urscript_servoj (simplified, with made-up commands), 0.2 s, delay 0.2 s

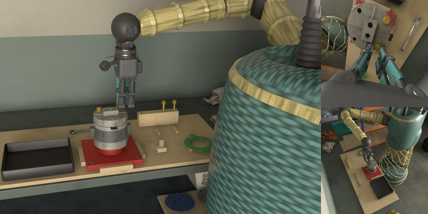R joints 116 37 73 115 108 80 9, 643 -64 182, 1 1 -100, 90 -44 0, 19. Torso joints 552. Base. Camera -247 658 642, 66 -65 -38, -69 -72 3
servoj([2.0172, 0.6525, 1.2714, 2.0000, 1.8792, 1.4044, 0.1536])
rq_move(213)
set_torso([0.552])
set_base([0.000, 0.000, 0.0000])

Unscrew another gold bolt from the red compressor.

servoj([1.9629, 0.6570, 1.3256, 1.9652, 1.8578, 1.4467, -0.5200])
rq_move(239)
